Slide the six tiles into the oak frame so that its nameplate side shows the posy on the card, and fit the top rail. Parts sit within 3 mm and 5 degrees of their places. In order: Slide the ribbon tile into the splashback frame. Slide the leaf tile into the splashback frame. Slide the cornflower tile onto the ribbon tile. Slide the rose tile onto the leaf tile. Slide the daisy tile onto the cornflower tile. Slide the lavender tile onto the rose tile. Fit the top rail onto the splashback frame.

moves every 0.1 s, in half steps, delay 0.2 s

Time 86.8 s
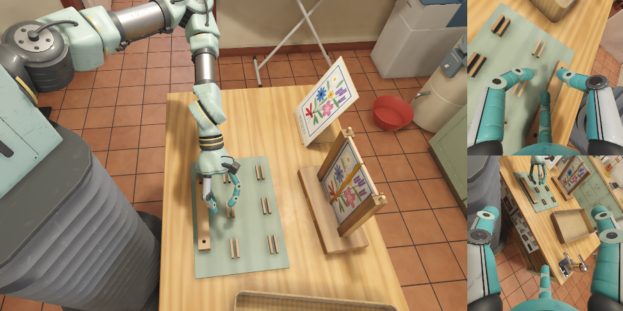C558 R425606225559555559572497430142t500418647i571541647m429541647e339621181 L495674322511574433458442430042t500529647i525486647m475486647e478601425

L445522507
L471514503
L488506502500502500500
hold
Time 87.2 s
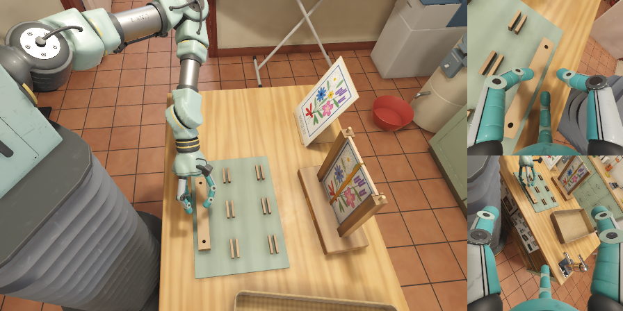C558 R425606225559555559572497430142t500418647i571541647m429541647e339621181 L480681324509573432458441431042t500529647i525486647m475486647e475605427

L498498501
hold
Lt500490500i509495500m508504500
Lt500491501i514492502m506503501
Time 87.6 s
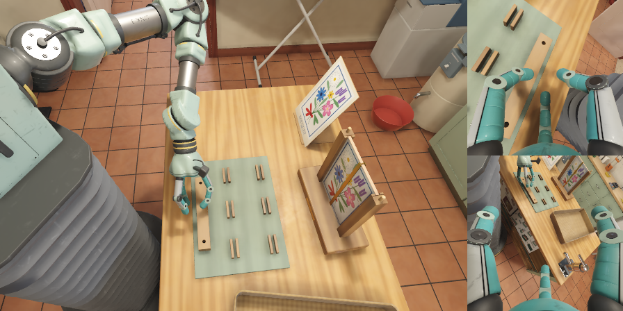C558 R425606225559555559572497430142t500418647i571541647m429541647e339621181 L479682324508573432458441431042t500529647i525486647m475486647e475606427

Lt500490501i514492502m506503501
Lt500489500i514492501m506504501
Li512493499m508504500
Li511494499m508505499
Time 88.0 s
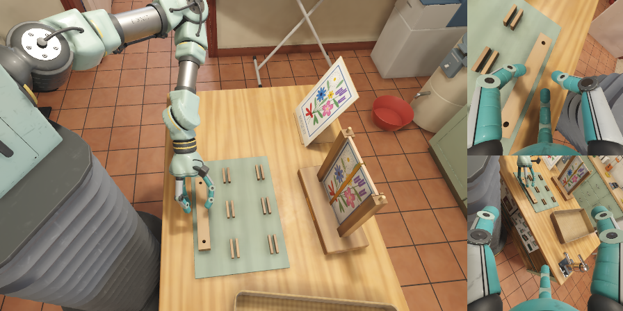C558 R425606225559555559572497430142t500418647i571541647m429541647e339621181 L479681324508573432458441431041t500519648i538478649m480489648e475606427

Li509495498m506503498
Lm504502499
Li503498499
hold
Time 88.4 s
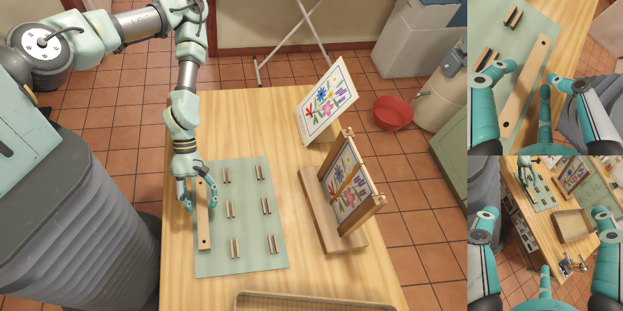C558 R425606225559555559572497430142t500418647i571541647m429541647e339621181 L479681324508573432458441431039t500511647i550471647m489494647e475606427

hold
hold
hold
L498500501
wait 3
L498520501t500495500i496502500m504502500
L497542503t500494500m505503500
